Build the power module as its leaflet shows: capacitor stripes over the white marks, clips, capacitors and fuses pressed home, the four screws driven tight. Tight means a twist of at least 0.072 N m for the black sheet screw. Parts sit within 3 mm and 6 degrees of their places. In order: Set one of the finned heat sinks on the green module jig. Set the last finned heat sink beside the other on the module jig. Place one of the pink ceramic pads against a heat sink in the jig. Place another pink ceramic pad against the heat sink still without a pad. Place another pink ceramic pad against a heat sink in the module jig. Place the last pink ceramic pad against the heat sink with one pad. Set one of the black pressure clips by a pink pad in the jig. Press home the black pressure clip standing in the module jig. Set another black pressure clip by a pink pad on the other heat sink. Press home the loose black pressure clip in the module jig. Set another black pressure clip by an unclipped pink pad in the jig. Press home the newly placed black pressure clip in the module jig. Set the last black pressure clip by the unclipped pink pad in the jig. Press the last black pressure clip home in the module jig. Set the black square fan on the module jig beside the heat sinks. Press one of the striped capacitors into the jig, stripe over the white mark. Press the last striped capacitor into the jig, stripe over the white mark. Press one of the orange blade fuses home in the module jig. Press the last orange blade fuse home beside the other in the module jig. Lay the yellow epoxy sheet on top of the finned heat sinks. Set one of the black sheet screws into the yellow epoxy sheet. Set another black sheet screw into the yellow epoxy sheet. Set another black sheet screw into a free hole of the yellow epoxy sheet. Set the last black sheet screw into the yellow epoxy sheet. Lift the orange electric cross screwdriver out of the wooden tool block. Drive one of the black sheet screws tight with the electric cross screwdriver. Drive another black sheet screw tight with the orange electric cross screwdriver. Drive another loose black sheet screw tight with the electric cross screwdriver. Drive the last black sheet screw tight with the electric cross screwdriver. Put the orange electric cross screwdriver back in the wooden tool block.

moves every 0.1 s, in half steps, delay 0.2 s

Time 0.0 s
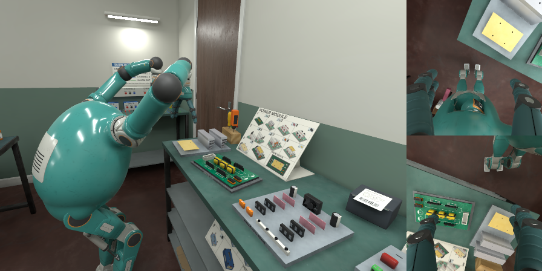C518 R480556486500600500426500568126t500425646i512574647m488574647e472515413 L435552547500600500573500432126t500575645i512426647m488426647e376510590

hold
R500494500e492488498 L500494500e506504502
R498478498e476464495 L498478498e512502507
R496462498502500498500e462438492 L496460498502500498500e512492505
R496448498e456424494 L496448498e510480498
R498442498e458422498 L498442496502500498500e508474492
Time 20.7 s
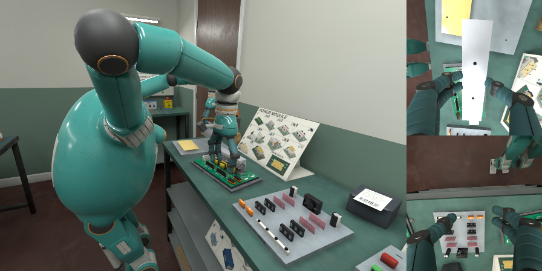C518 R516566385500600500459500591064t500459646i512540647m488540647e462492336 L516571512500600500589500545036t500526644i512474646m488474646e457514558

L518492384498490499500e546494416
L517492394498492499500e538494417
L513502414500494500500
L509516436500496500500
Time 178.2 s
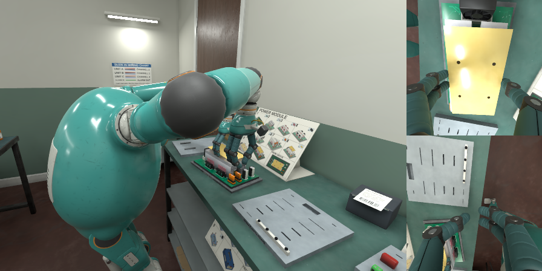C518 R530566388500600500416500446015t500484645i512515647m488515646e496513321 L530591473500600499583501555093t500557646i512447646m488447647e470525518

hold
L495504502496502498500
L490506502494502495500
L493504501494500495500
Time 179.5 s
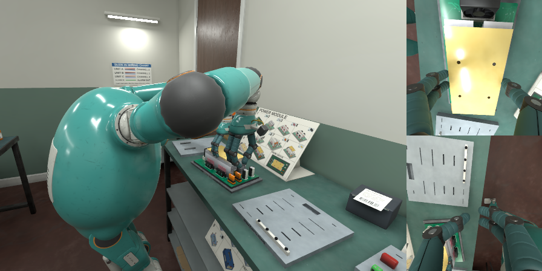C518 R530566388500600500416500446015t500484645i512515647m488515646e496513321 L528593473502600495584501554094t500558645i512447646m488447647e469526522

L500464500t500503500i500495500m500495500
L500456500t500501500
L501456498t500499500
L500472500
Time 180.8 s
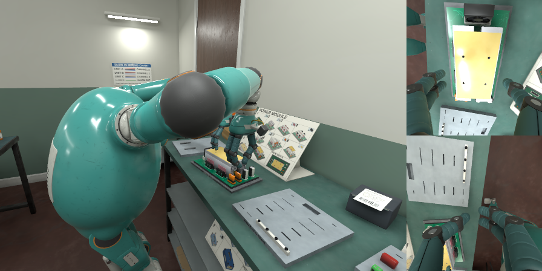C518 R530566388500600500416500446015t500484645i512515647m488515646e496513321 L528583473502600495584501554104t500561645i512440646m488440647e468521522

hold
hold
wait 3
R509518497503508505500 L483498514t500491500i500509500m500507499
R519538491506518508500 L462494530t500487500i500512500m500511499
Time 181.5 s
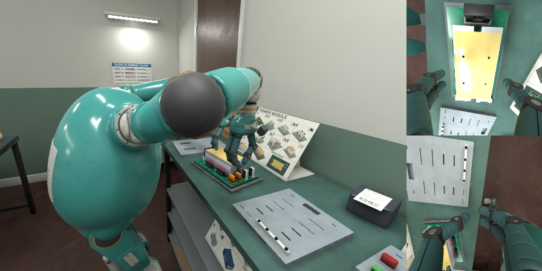C518 R530566388500600500416500446015t500484645i512515647m488515646e496513321 L528583473502600495584501554104t500561645i512440646m488440647e468521522

R529558488509528513500 L440490544502500501500i500512500m500511500
R536574486512536516500 L424486556t500493500i500512500m500513500
R543590482515544519500 L408486568t500496500i500511500m500511500
R546598481516550522500 L400484574t500496500i500505500m500505500
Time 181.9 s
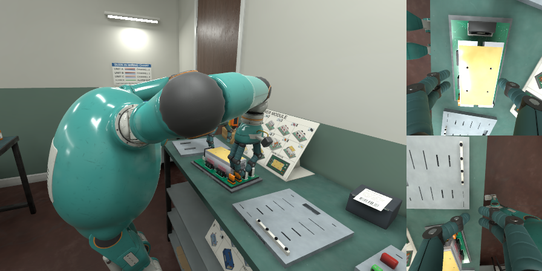C518 R534574386494600504410496457015t500484645i512515647m488515646e496513321 L521582479503600496584500554084t500551645i512450646m488450646e463519530

R544592480515546519500 L395482577501500504500t500494500i500504500m500504500
R539580481512540516500 L394482578t500503500i500501500m500501500
R529564486509532511500 L394484578t500495500i500508500m500509500e388482564
R522546490506524508500 L392484578501500502500t500497500i500501500m500502500
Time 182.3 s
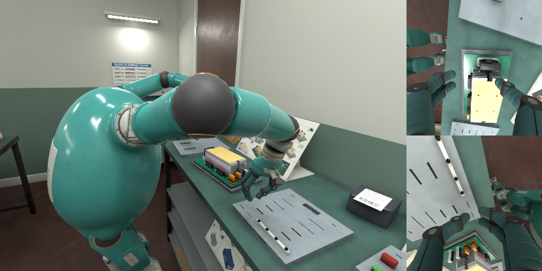C518 R543594382482596520402484489015t500484645i512515647m488515646e500514324 L499578495503600497584500554070t500546645i512459646m488458646e444515549

R512522495503512503500 L392482578
R502506499 L394482578t500496500i500501500m500501500
L394482578501500504500t500498500i500499500m500498500
R500500500500500500500 L395482577m500499500
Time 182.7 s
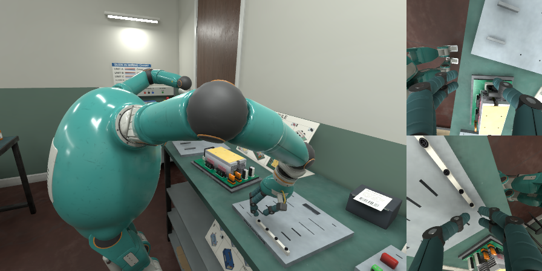C518 R548605380480594528403477506015t500484645i512515647m488515646e505516326 L476575512502600498584499554063t500542646i512462646m488463646e417512562

L395484577501500502500
L395484577
L394482578501500502500
L397482577503500503500
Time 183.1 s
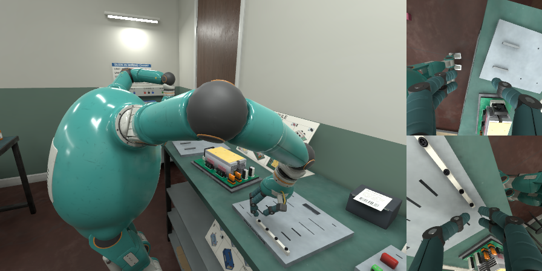C518 R548605380480594528403477506015t500484645i512515647m488515646e505516326 L453571529501600498584500554062t500541646i512462646m488462646e385512564

L406484569
L417486560
L435490547e439510460
L454494534
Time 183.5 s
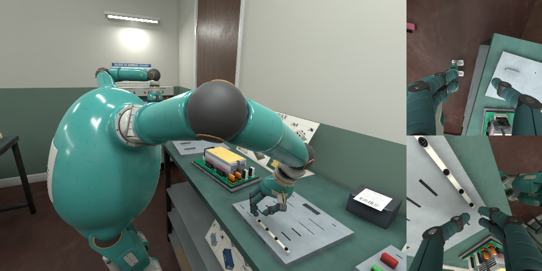C518 R548605380480594528403478506015t500484645i512515647m488515646e505516326 L433568544501600499584500554062t500541646i512462646m488462646e355513553

R500500500 L477496520
hold
hold
hold
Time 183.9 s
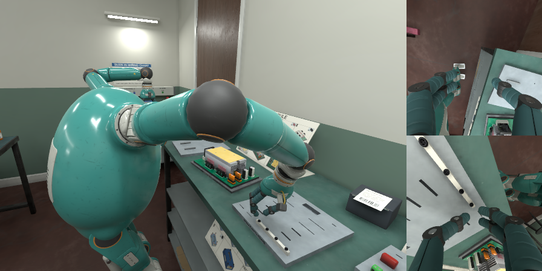C518 R548605380480594528403478506015t500484645i512515647m488515646e505516326 L420566554500600499584500554062t500541646i512462646m488462646e345515547

R499518502
R499534504
R498536501
R499526502
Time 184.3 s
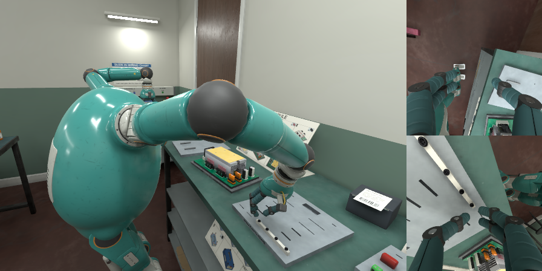C518 R548606380480594528403478506015t500484645i512515647m488515646e505516326 L420566554500600500584500554062t500541646i512462646m488462646e345515547

R499514502
R498504499
hold
hold
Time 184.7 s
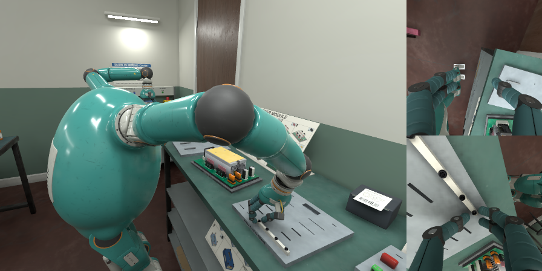C518 R548612380480594528403478506015t500484645i512515647m488515646e508517327 L420566554500600500584500554062t500541646i512462646m488462646e345515547

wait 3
Rt500504500i500495500m500495500
hold
Ri500495500
Rt500504500i500495500m500495500
Rt500504500i500495500m500495500
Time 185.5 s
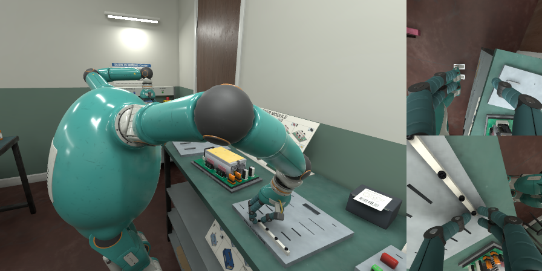C518 R548612380480594528403478506009t500486645i512513647m488512647e507517327 L420566554500600500584500554062t500541646i512462646m488462646e345515547

Ri500499500m500495500
Rt500499500i500498499m500499500
Rt500500499
R501498498i500497499
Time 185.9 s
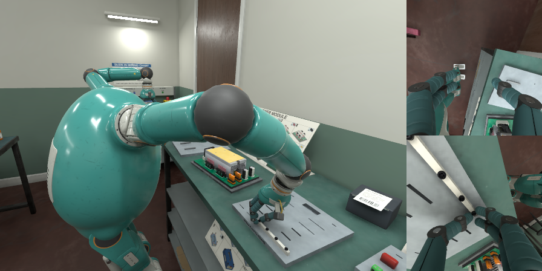C518 R548612380480594528403478506002t500490645i512510647m488507647e507517327 L420566554500600500584500554062t500541646i512462646m488462646e345515547

R501494498
R500488500t500501500
R500482500
R500480500
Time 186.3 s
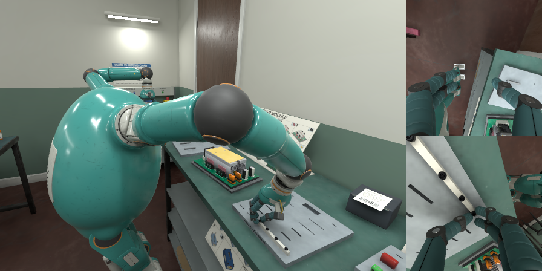C518 R548612380480594528403478506003t500489645i512510647m488507647e507517327 L420566554500600500584500554062t500541646i512462646m488462646e345515547

R499482502
R499472504
R498448508
R494440519500496500500
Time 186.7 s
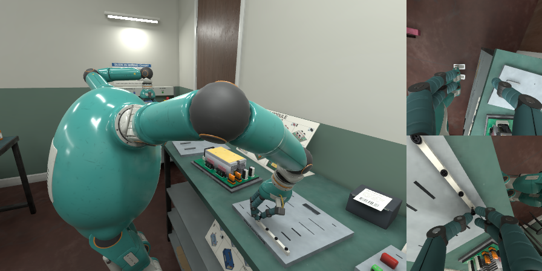C518 R548608380480594528403478506003t500489645i512509647m488508647e506516326 L420566554500600500584500554062t500541646i512462646m488462646e345515547

R487454536500490500500
R482470559500484500500
R475482582500480500500
R470488599499476502500
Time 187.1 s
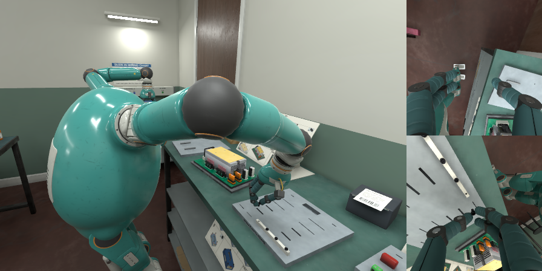C518 R547598383480594528403478504003t500489645i512509647m488508647e503514325 L420566554500600500584500554062t500541646i512462646m488462646e345515547

R465488608501472502500
R464486612502470501500e566514558
R463486614500470500500e570510572
R464486617500470500500e572508587
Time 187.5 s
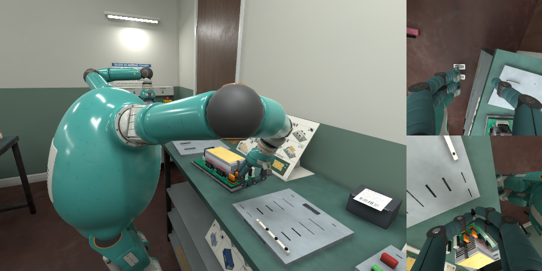C518 R540593406474594523404477485003t500489645i512509647m488508647e514518332 L420566554500600500584500554062t500541646i512462646m488462646e345515547

R462488616500470500500
R465486615502470501500
R463488614502470501500
R463488614502470501500
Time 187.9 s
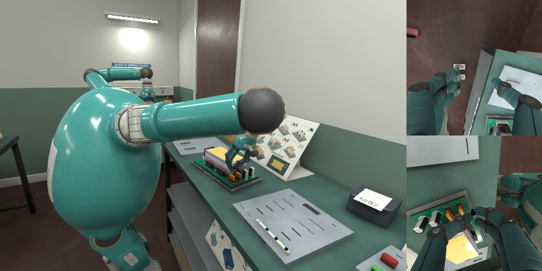C518 R532590431470594517410478463003t500489645i512509647m488508647e530520351 L420566554500600500584500554062t500541646i512462646m488462646e345515547

R465486615502470501500
R467488607500472500500e521502622
R469488593500476500500e508498609
R475492576502480501500
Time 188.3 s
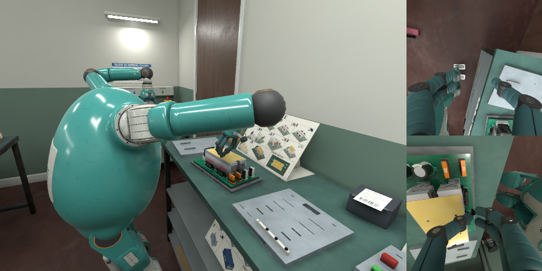C518 R523587457466594510421477443003t500489645i512509647m488508647e540523377 L420566554500600500584500554062t500541646i512462646m488462646e345515547

R482498559502486501500
R488512540500490500500
R492524525
R496524511
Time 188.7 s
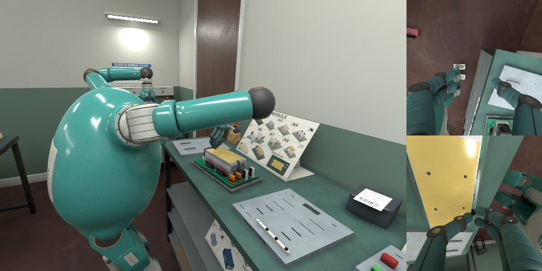C518 R518586474464593504431477431003t500489645i512509647m488508647e541523398 L420566554500600500584500554062t500541646i512462646m488462646e345515547

R499514502
hold
hold
R500500500
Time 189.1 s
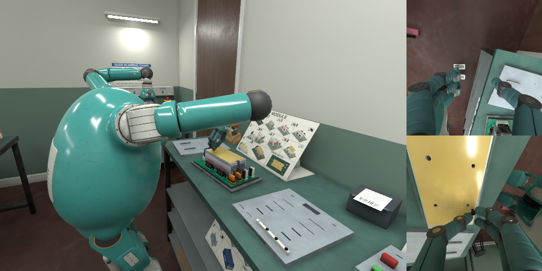C518 R517590478465594503433477430003t500489645i512509647m488508647e540525402 L420566554500600500584500554062t500541646i512462646m488462646e345515547

R501504502502500492500
R505510504503498478500
R506512502501498477500
R501510502502498488500
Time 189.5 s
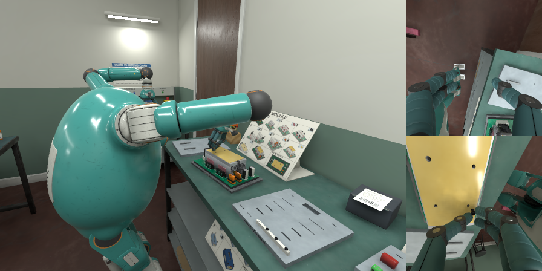C518 R517590478467594504432479430003t500489645i512509647m488508647e540525402 L420566554500600500584500554062t500541646i512462646m488462646e345515547

R500508500
R500504500500500500500
hold
hold
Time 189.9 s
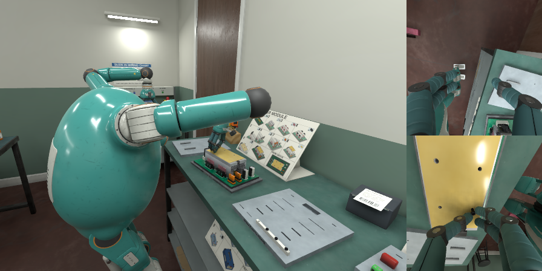C518 R518593478477597504431487428003t500489645i512509647m488508647e540524402 L420566554500600500584500554062t500541646i512462646m488462646e345515547

Ri500499500
hold
Rt500499500i500501500m500501500
Rt500497500i500502500m500503500
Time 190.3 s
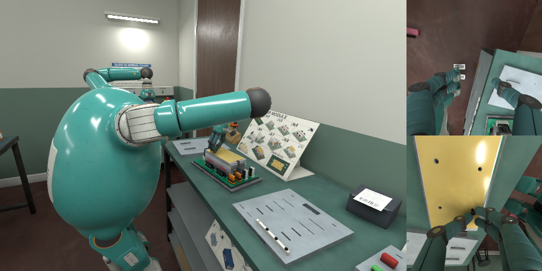C518 R518593478477597504431487429003t500489645i512509647m488508647e540524403 L420566554500600500584500554062t500541646i512462646m488462646e345515547

Rt500496500i500504500m500504500
Rt500495500i500505500m500505500
Ri500504500
Rt500496500
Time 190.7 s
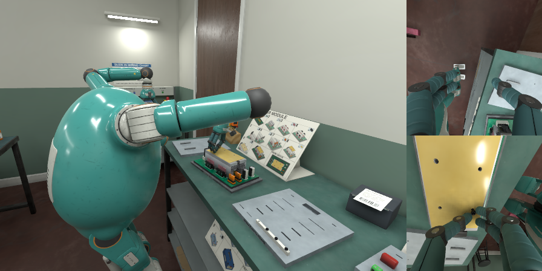C518 R518593478477597504431487429005t500488645i512511647m488509647e540524403 L420566554500600500584500554062t500541646i512462646m488462646e345515547

hold
R500498500t500497501
R500494500
R501478498t500500501i500501500m500502500
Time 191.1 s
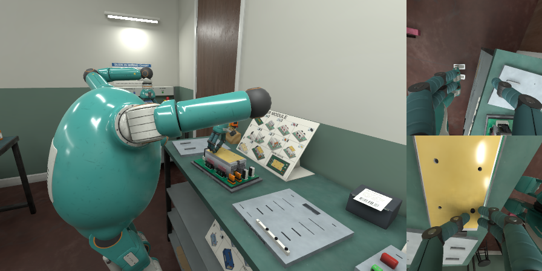C518 R518593478477597504431487429014t500483645i512515647m488513647e540524403 L420566554500600500584500554062t500541646i512462646m488462646e345515547

R502464494t500502500
R506464481500504500500
R511476464500508500500i500500499
R518494443499512502500
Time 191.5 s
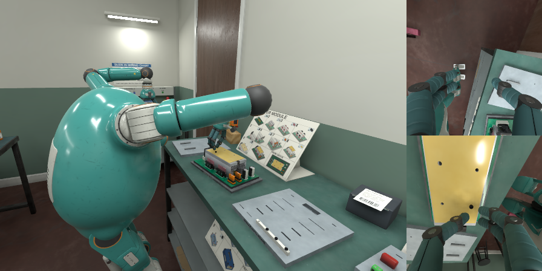C518 R518587477477597504431487429015t500483646i512516647m488515647e540521401 L420566554500600500584500554062t500541646i512462646m488462646e345515547

R523508424501516504500
R531518405501522504500e494498396
R535522394501526504500
R535526385501528504500
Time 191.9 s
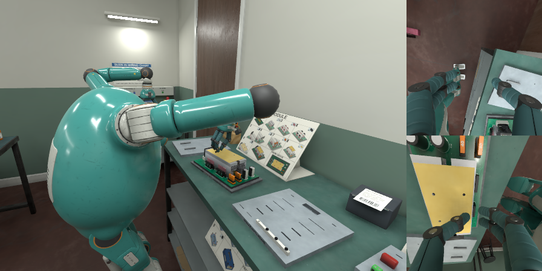C518 R523587463476597508424486437015t500484645i512515646m488515647e540520388 L420566554500600500584500554062t500541646i512462646m488462646e345515547

R536526383501528504500
R538524382501528502500
R538524384501528502500
R536524383501528504500
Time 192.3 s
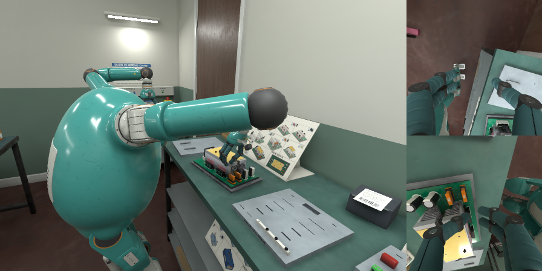C518 R531592438475596514412484454015t500484645i512515646m488515647e535520360 L420566554500600500584500554062t500541646i512462646m488462646e345515547

R538524384501526504500
R538526382499526504500
R538526384501528504500
R538524384501528504500
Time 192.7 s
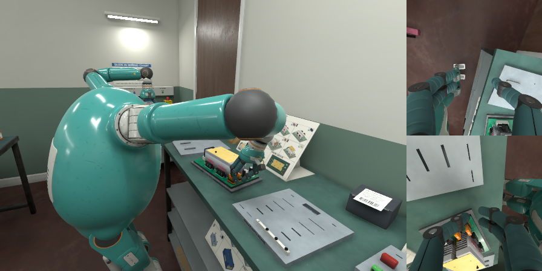C518 R539597411476595520405482473015t500484645i512515646m488515647e521519339 L420566554500600500584500554062t500541646i512462646m488462646e345515547

R537524386501528502500
R534522395501526502500
R530518409499522502500
R524514430499516502500
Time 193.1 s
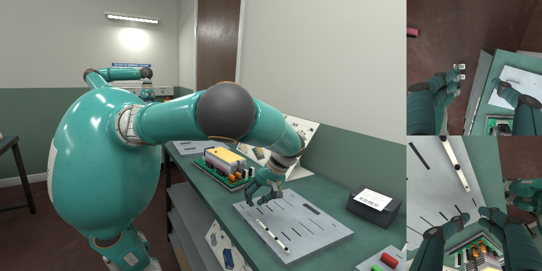C518 R547603386479594526402479494015t500484645i512515646m488515647e508516328 L420566554500600500584500554062t500541646i512462646m488462646e345515547

R515512450499512502500
R508506473
hold
hold
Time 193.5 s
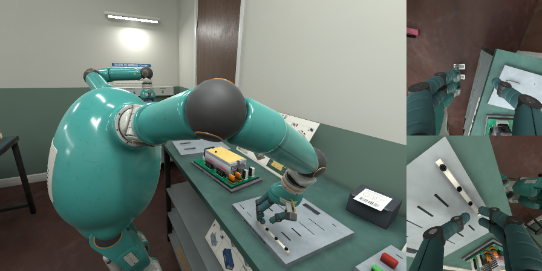C518 R551606372480594529403478505015t500484645i512515646m488515647e504515325 L420566554500600500584500554062t500541646i512462646m488462646e345515547

hold
hold
R499516502
R499530502
R502530501
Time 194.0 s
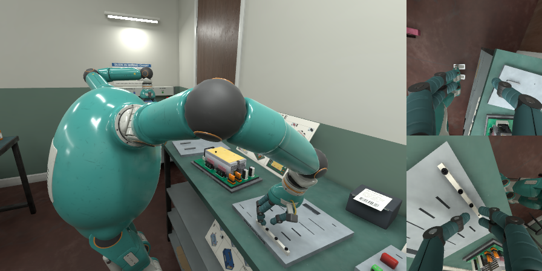C518 R551606371480594528403478505015t500484645i512515646m488515647e504515325 L420566554500600500584500554062t500541646i512462646m488462646e345515547

R502522501
R500512500
R498504499
hold
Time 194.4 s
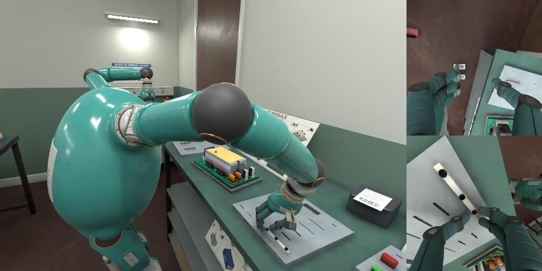C518 R551612372480594528403478505015t500484645i512515646m488515647e506517326 L420566554500600500584500554062t500541646i512462646m488462646e345515547

hold
R500502500m500501500
R499502498
hold
Rt500499500
R500502500
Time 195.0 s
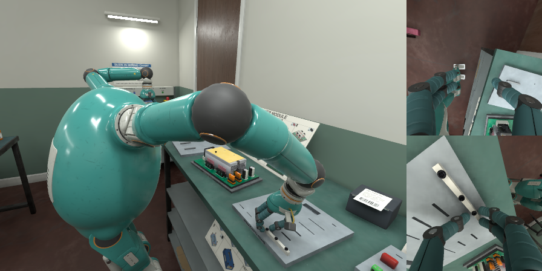C518 R551612371480594528403478505015t500484645i512515646m488516647e506517326 L420566554500600500584500554062t500541646i512462646m488462646e345515547

hold
Rt500503500i500497500m500496500
Rt500504500i500496500m500495500
Rm500499500
Rt500504500i500496500
Rt500504500i500496500
Ri500496501
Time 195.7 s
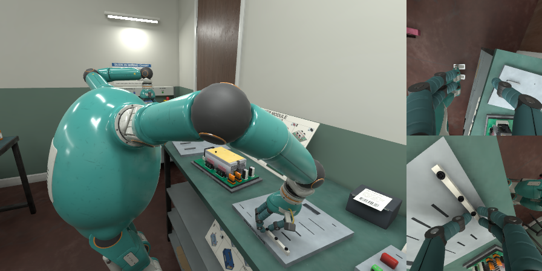C518 R551612371480594528403478505010t500487645i512512646m488515647e506517326 L420566554500600500584500554062t500541646i512462646m488462646e345515547

Rt500499500i500498500
Rt500500499i500499499m500498499
R500500500
R500496500
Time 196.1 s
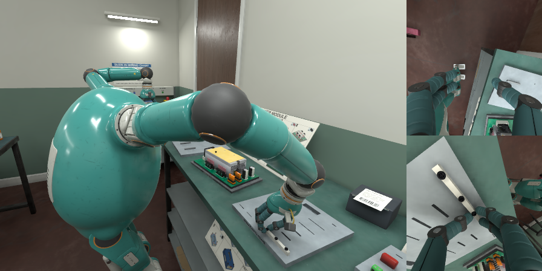C518 R551612371480594528403478505007t500489645i512510647m488516647e506517326 L420566554500600500584500554062t500541646i512462646m488462646e345515547

R502490501t500501500
R500484500
R500480500
R501480502
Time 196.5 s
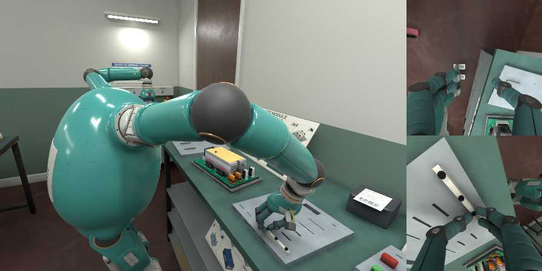C518 R551611371480594528403478505006t500489645i512510646m488514646e506516326 L420566554500600500584500554062t500541646i512462646m488462646e345515547

R501480504
R497466510
R495452522500498500500
R489458543500492500500
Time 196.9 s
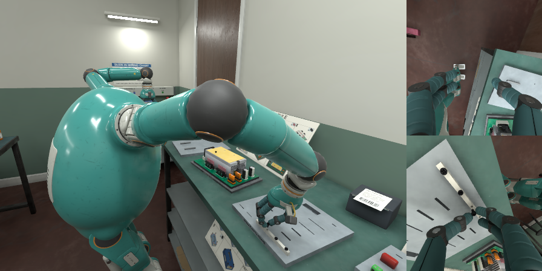C518 R551608372480594528403478505006t500489645i512510646m488514646e504515326 L420566554500600500584500554062t500541646i512462646m488462646e345515547

R483474564500488500500
R477482587499482502500
R474482605499478502500
R471482615500476500500
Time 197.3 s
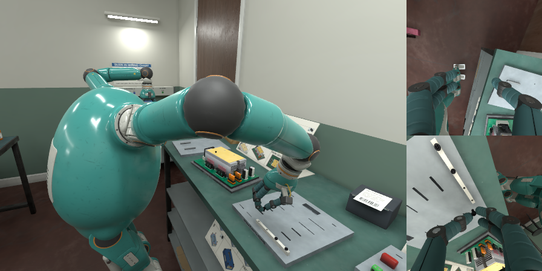C518 R549599381479594527402478501006t500489645i512510646m488514646e504514326 L420566554500600500584500554062t500541646i512462646m488462646e345515547

R471482616500476500500
R470482618500476500500
R470482618502478501500e569516569
R470482618502478501500
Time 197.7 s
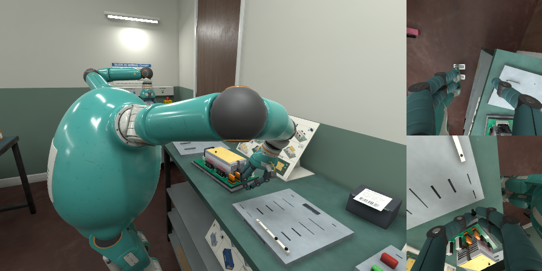C518 R543595405474594523404478483006t500489645i512510646m488514646e516519334 L420566554500600500584500554062t500541646i512462646m488462646e345515547

R472482619500476500500
R470482618500476500500
R471482616502476501500
R474484605502480501500
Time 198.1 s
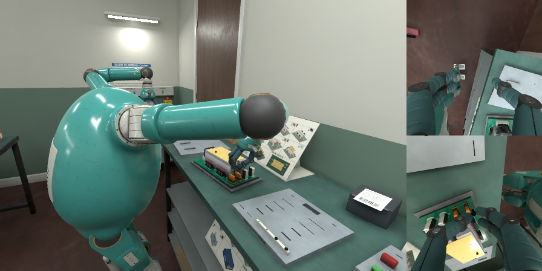C518 R536591432471594518408478466006t500489645i512510646m488514646e531523351 L420566554500600500584500554062t500541646i512462646m488462646e345515547

R479488590500482500500e526502594
R483492570500486500500
R486500552502490501500
R492516533502494501500
